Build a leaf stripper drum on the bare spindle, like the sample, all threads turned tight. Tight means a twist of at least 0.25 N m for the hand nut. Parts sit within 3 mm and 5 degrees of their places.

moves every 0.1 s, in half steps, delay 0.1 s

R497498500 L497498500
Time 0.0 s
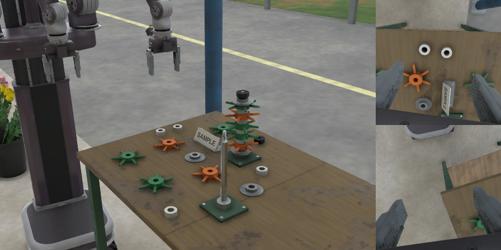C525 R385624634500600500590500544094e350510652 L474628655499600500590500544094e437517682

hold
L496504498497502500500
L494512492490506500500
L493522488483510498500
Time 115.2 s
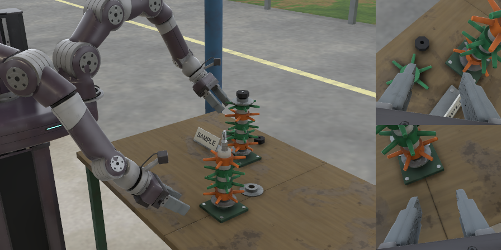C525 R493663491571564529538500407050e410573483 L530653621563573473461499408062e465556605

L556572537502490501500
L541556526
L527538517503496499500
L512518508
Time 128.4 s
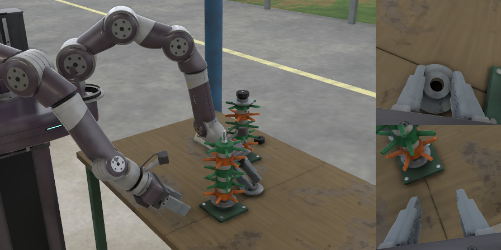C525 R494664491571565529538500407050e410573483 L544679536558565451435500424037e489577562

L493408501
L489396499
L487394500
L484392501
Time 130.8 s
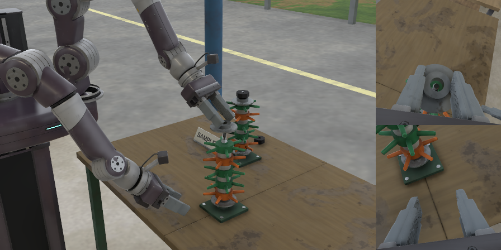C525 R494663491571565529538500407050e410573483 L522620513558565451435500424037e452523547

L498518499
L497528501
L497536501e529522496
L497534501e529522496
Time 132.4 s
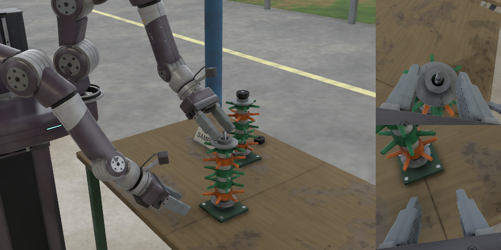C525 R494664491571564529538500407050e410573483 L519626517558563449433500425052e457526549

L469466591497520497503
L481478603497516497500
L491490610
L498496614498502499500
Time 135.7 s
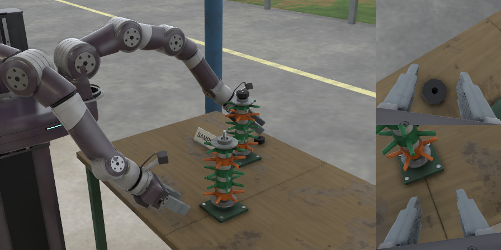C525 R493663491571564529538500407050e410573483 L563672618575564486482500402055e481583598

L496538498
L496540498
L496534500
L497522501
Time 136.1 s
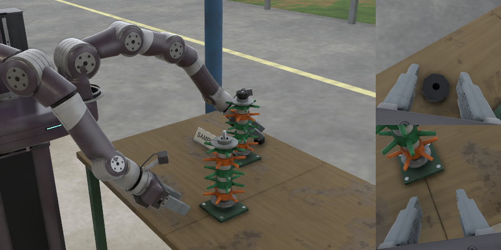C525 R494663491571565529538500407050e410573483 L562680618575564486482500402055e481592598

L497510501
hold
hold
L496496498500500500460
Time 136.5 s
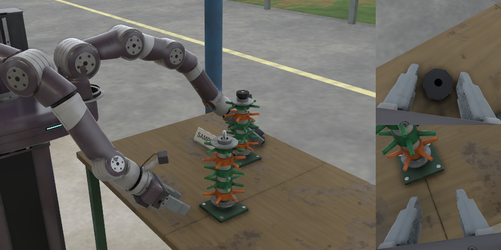C525 R493663491571564529538500407050e410573483 L562683618575564486482500402055e481594598

L496496498500500500460
L498498499500500500460
L498498499500500500490
L496494498500500500490
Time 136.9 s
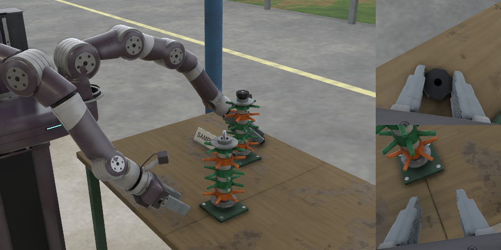C525 R493663491571564529538500407050e410573483 L562683618575564486482500402038e481594598

L493474501501500498490
L491450505501502498500
L482424509499506497500
L472404513499508497500
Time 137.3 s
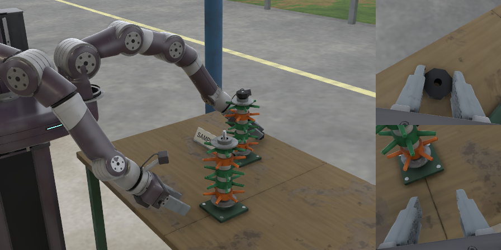C525 R494664491571565529538500407050e410573483 L561674619576564486481500402038e480585599

L463394514498510499500
L457390511498510499500
L453392502499512497500
L450394494499514497500
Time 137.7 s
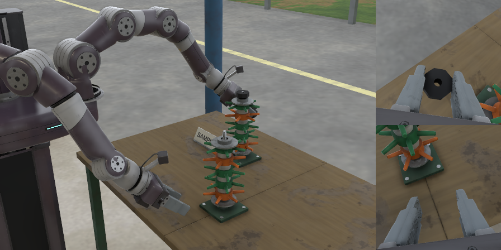C525 R493663491571565529538500407050e410573483 L553652622576562481475501403038e474564602

L448396485497514497500
L444400474497512497500
L440406459499512497500
L440416444498514499500
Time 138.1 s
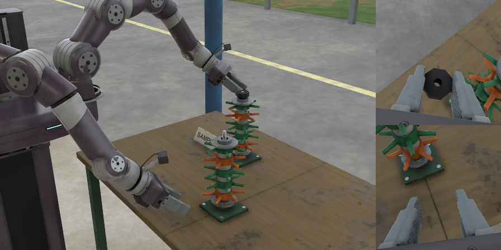C525 R493663491571565529538500407050e410573483 L542632617576560474467501405038e465545598

L441430427496512498500
L446444413497512497500
L451458402497512497500
L454470395498510499500
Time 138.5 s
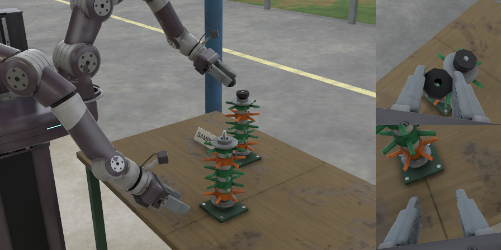C525 R493663491571564529538500407050e410573483 L532621602575558469461501408038e458534591

L458482390498508499500
L462490387498508499500
L466498387496508498500
L471502387496508498500
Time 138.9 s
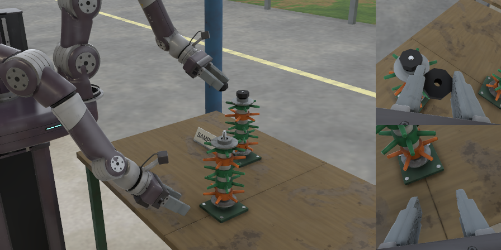C525 R493663491571564529538500407050e410573483 L524617580574558465457500410038e452525579

L473506386498508499500
L473508386500508500500
L474508384500508500500
L477506383
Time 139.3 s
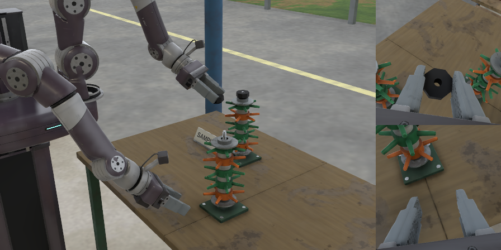C525 R494663491571565529538500407050e410573483 L519619557572557461453500412038e450523568

L477502383501506503500
L478498386500508504500
L478490395502508505500
L479486407503506508500
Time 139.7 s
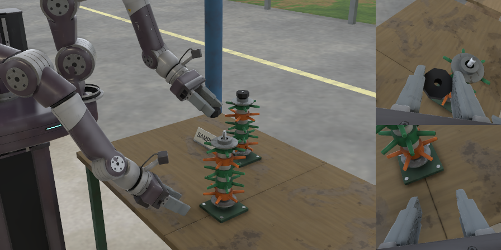C525 R493663491571565529538500407050e410573483 L515620533569560459449500414038e447522556

L484488431503504508500
L487492457504504506500
L492496479
hold
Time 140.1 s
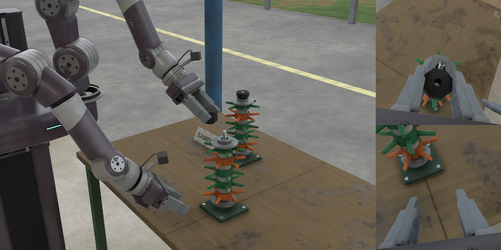C525 R493663491571564529538500407050e410573483 L512618520565564459447500415038e442520549

hold
hold
L511498490
L525500479
L533502471
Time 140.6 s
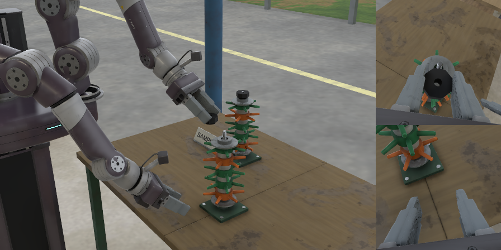C525 R493663491571564529538500407050e410573483 L513618519565564459447500415038e443520548

L534504474
L525506479
L514508489
L504514495
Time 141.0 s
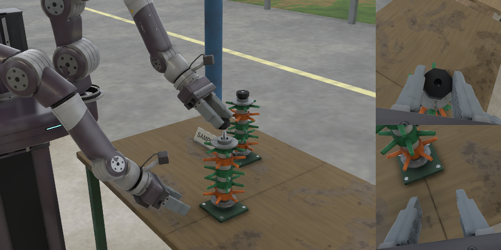C525 R494664491571565529538500407050e410573483 L521620514565564459447500415038e449523545

L498514499
L496510500
hold
hold
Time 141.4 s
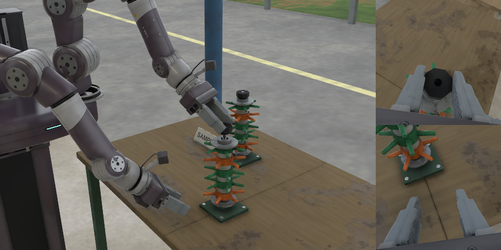C525 R494663491571565529538500407050e410573483 L522623513565564459447500415038e451525545

hold
L497508501
L497516501
L497512501
hold
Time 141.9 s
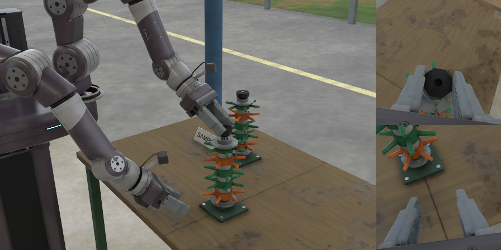C525 R494663491571564529538500407050e410573483 L522625513565564459447500415038e453527544

hold
L497498501500498500516
hold
hold
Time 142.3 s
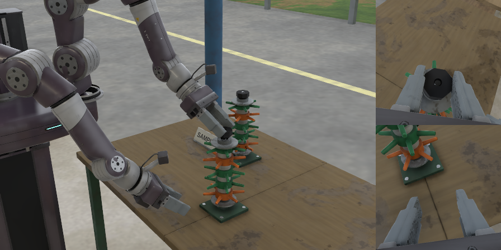C525 R493663491571564529538500407050e410573483 L522626513565564460447500415049e453527544

hold
L496496500500502500500
L490492502502504505500
L484486506506504511500
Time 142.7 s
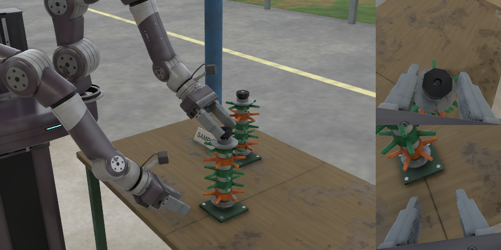C525 R494664491571565529538500407050e410573483 L521625513564565459446500416054e452526544

L481484509513506519500
L478482510517510525500
L478482510519512526500
L481482509519510526500
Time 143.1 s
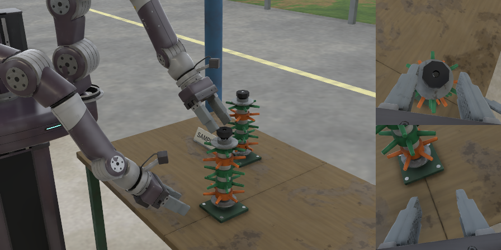C525 R493663491571564529538500407050e410573483 L517622515550579463441499419054e451518545

L485482504518510524500
L492486503517508521500
L495488502516508518500
L497490501518508519500
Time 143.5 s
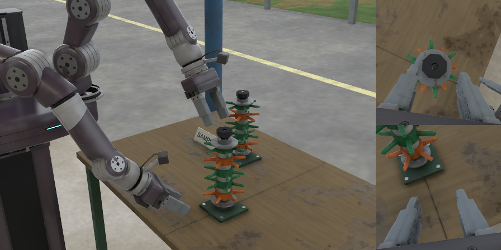C525 R494664491571565529538500407050e410573483 L516619516535589470436499423054e453512543

L503492499520510523500
L510496498525510527500
L514500498527510528500
L515502496528510524500
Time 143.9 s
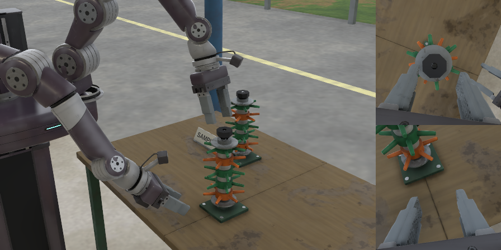C525 R493663491571564529538500407050e410573483 L518618515516597483431499428054e459516540

L511506496525510523500
L505510498522508519500
L502510501516506514500
L499508502508504506500
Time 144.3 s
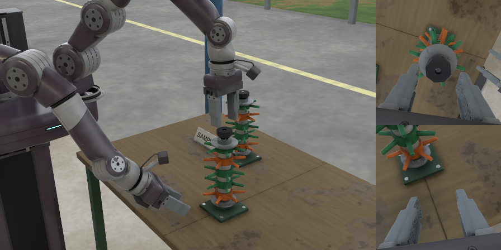C525 R494664491571565529538500407050e410573483 L521620514501600498426500432054e466522535

L497502501504502502500
hold
hold
hold
L496504500500496500500
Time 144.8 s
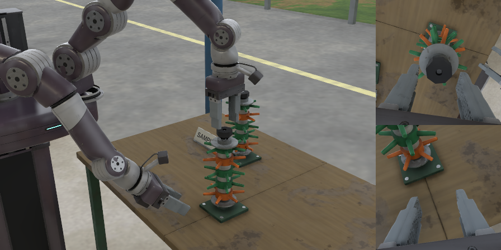C525 R493663491571564529538500407050e410573483 L521620514500600500426500433054e467523534

L496508500500492500500
L496508500500486500500
L498506499498480499500
L498508499498476499500
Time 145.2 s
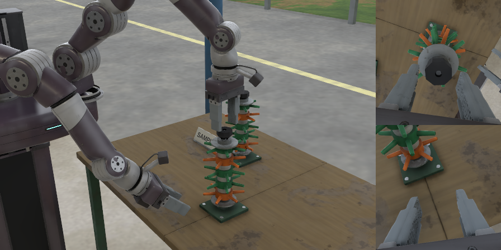C525 R494663491571565529538500407050e410573483 L520622514500600500431500427054e468523534

L496510500500476500500
L496512500500478500500
L496516500500484500500
L497518501500492500500
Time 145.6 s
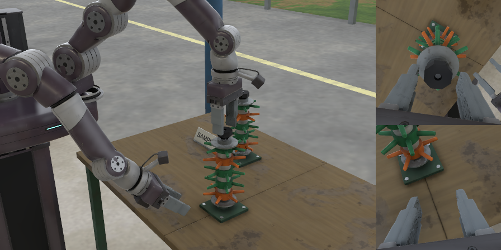C525 R494663491571564529538500407050e410573483 L520625514500600500444500417054e469525533

L497518501
hold
hold
hold
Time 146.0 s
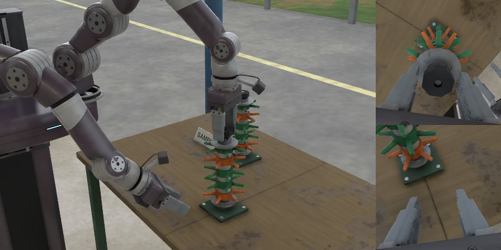C525 R494664491571565529538500407050e410573483 L520628514500600500446500416054e470526533

L496498500500500500460
L497498501500498500460
L498498499500500500460
L498498499499500497490
